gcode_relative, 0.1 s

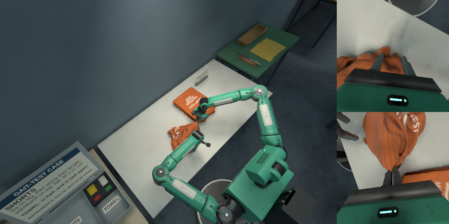R 625 -173 957, -1 26 -97, 100 -1 -1, 4. L 496 -14 889, 0 1 -100, -22 98 1, 52. Base. Camera 182 487 2240, 44 -36 -82, -68 -73 -4

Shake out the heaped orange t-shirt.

T1 G91 G1 X0.0 Y0.0 Z0.0 A0.0 B0.0 C0.0 S0.0
T2 G91 G1 X3.1 Y-7.1 Z-10.8 A0.1 B-0.4 C-1.3 S51.9
